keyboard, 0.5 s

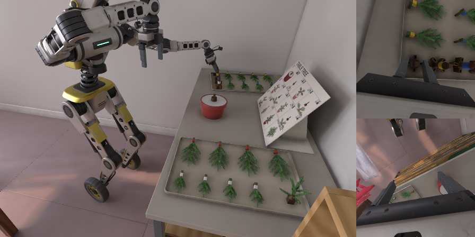R -107 291 880, 0 100 0, 49 0 87, 110. L 295 550 1450, 49 87 -11, -22 0 -97, 35. Base. Camera 1376, 1 56 83, 100 -1 0

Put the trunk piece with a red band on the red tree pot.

L> r17 s1 x35
